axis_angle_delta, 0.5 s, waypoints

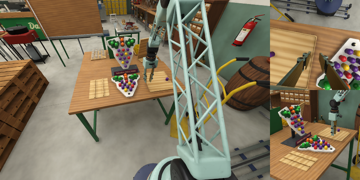R 845 -137 915, 0 1 -100, 0 100 1, 40. Camera 60 191 1591, 69 -17 -70, -23 -97 0

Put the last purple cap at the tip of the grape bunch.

position: 3.7 -20.4 -0.2; rotation: -0.91 -0.41 -0.03 0.8
